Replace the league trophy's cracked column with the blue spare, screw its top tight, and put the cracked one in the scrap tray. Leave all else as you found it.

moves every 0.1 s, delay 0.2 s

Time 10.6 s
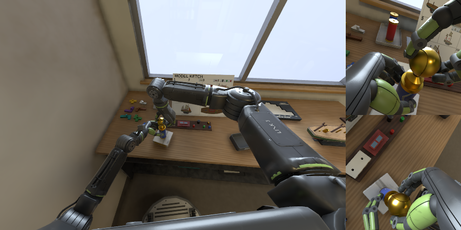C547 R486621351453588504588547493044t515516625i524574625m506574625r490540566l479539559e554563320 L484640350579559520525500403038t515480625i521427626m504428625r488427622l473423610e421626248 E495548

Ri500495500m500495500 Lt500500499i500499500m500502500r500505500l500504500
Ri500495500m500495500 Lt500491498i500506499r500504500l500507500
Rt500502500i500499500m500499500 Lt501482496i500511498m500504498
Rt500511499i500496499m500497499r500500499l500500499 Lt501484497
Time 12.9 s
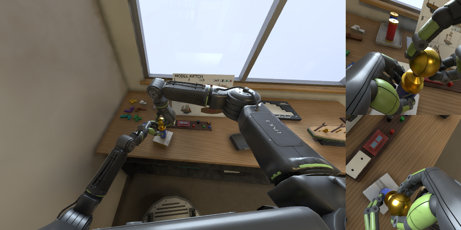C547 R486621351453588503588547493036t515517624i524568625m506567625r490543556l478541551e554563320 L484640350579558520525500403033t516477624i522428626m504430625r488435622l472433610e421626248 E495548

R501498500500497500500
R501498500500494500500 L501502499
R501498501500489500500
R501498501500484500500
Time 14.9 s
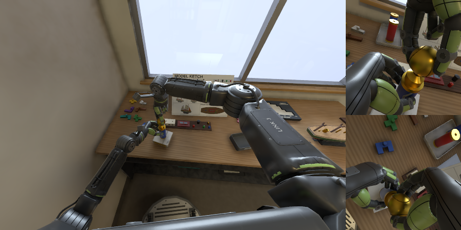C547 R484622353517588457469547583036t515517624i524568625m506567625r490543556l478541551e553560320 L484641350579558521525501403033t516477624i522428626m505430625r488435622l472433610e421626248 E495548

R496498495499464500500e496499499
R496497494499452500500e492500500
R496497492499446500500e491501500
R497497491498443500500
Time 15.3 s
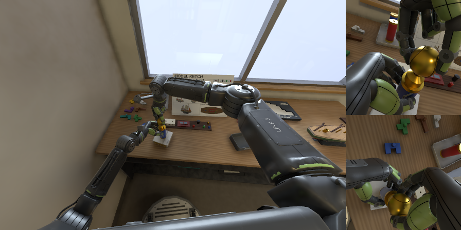C547 R484622352531588465442547567035t516517624i524568625m506567625r490543556l478541551e552560320 L484641350579558521525501403033t516477624i522429626m505430625r488435622l472433610e421626248 E495548

R498497491498442500500
R500497490499441500500
R502497491499441500500e494500499
R503497491499442499500e492498500
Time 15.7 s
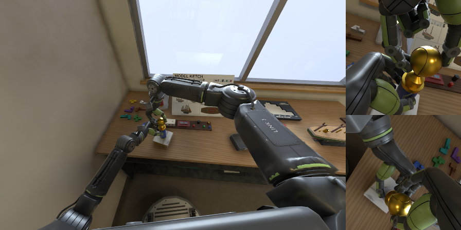C547 R484621351547588501412547498035t515517624i524568625m506567625r490543556l478541551e549561320 L484641350579558520525500403033t516477624i522429626m505430625r488435622l472433610e421626248 E495548

R505497492499442499500e495499500
R506497493499442499500e497500500
R507497494499442499500e499499500
R508497496499442499500e502497500
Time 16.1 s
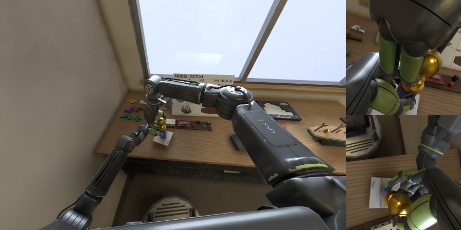C547 R484621350528588537445547431036t515517624i524568625m506567625r490543556l478541551e548561320 L484641350579558520525500403033t516477624i522429626m505430625r488435622l472433610e421626248 E495548

R508497498499442499500e504497500
R508497499499442500500e505495501
R508497501499443500500e507493501 Lt499479494
R507497502500452499500
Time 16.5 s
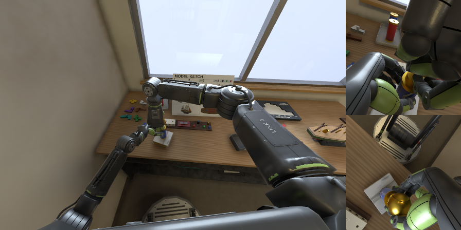C547 R485622349489588545520547414036t516517624i524568625m506567625r490543556l478541551e550560320 L484641350579558520525501403033t516477624i522429626m505430625r488435622l472433610e421626248 E495548

R505497502500464500500
R504497501500480500500
hold
R501497499500499500500
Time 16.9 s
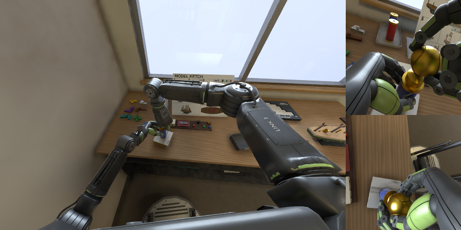C547 R486621350464588529568547443035t516517624i524568625m506567625r490543556l478541551e552559320 L484641350579558521525501403033t516477624i522429626m505430625r488435622l472433610e421626248 E495548

R501497499
hold
Rt501518497i498490498m500492498
R501497499501501500500t500506499i499497499m500497499
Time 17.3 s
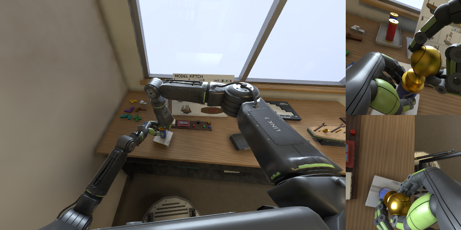C547 R486621350463588528569547445036t516517624i524568625m506567625r490543556l478541551e552559320 L484641350579558521525500403033t516477624i522429626m505430625r488435622l472433610e421626248 E495548

R501498499501503500500t500499500i500501500m500501500
R500498500500506500500t500497500i500503500m500503500
R499498500500509500500t501495500i500504500m500504500
R498499499500516500500t500495500i500509500m500510500r500498504l500500503
R497499499500525500500t499500500m500510499r500499504l500499503
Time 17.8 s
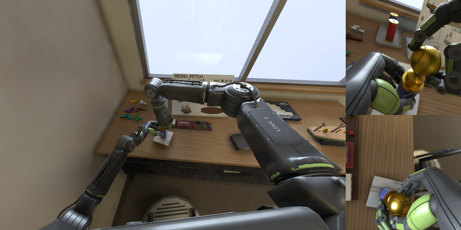C547 R486621350465588531566547441042t516515624i524572626m506571626r490543556l478541551e551559320 L484641350579558521525501403033t516477624i522429626m505430625r488435622l472433610e421626248 E495548

R497499499501537500500i500504500m500505499r500498507l501498506
R497500498501546500500t499503500l500499503e495503499 L500504499
R497500498501550500500r500500503l500500503
R497499499501552500500r500500502l500500502 L500503498
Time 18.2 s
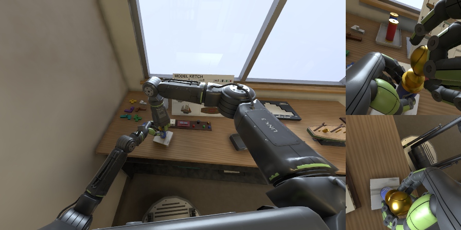C547 R485621351483588544533547418051t515514624i524579626m506580625r490541562l479540556e549560320 L484641350579558521525501403033t516477624i522429626m505430625r488435622l472433610e421626248 E495548

R497499499501553500500r500500502e497501500
R497499500501553500500m500499501
R497499501501553501500r500500501l500500501
R498499502501554501500r500500501e502500501
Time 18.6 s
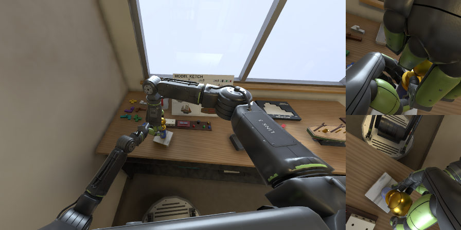C547 R485621351520588543464547419050t515515624i524579626m506579625r490540565l478540558e547561320 L484641350579558521525501403033t516477624i522429626m505430625r488435622l472433610e421627248 E495548

R499499503501553500500
R500499503501553500500
R500499503501553500500l501499501e507499500
R501499502500553500500
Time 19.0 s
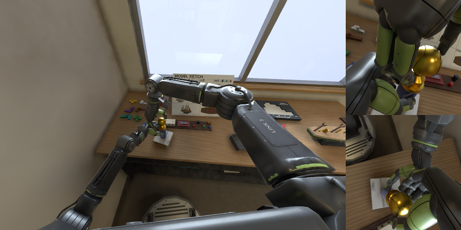C547 R485621351545588516417547471049t515515624i524579626m506579626r490540566l478540559e549561320 L484641350579558521525501403033t516477624i522429626m505430625r488435622l472433610e421626248 E495548

R502499503501553500500e507496501
R502500503501553500500
R503499502501553501500
R504499501501553500500e507495501
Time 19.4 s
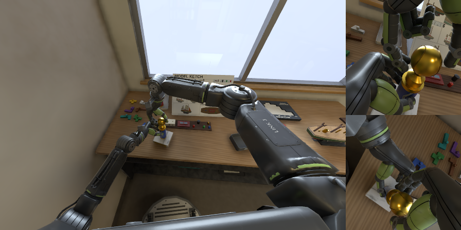C547 R485621351542588478422547540049t515515624i524579626m506579626r490540566l479539560e552560320 L484641350579558521525501403033t516477624i522429626m505430625r488435622l472433610e421626248 E495548

R503499501501553500500
R504499500501553500500
R504499499500554500500
R504499499500554500500e501499500
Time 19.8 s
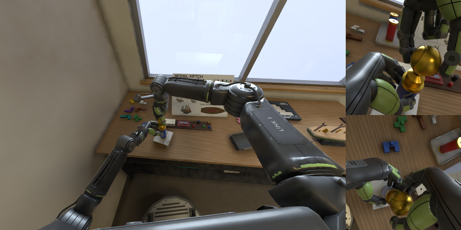C547 R485621351513588455475547585049t515515624i524579626m506579626r490540566l479539560e556559320 L484641350579558521525501403033t516477624i522429626m505430625r488435622l472433610e421626248 E495548

R504499498501553500500e501497500
R504499498501553500500
R503499497500553500500
R502498496500552500500
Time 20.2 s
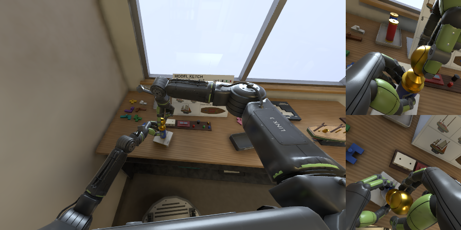C547 R485621351476588460545547576049t515515624i524579626m506579626r490540566l479539560e556559320 L484641350579558521525501403033t516477624i522429626m505430625r488435622l472433610e421627248 E495548

R502499496500545500500e494503500
R501500497500535499500
R500499499500520499500 L501504499
R500499499500507500500
